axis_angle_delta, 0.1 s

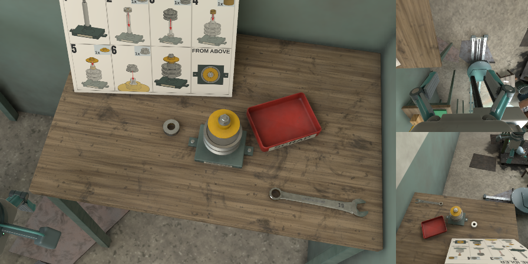R 592 287 310, 0 0 -100, 0 -100 0, 96. Base. Camera 896 203 1008, -7 42 -91, 99 17 0

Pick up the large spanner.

position: 0.2 0.0 -0.1; rotation: 0.03 1.00 -0.06 0.1
base: 2.6 0.0 0.0
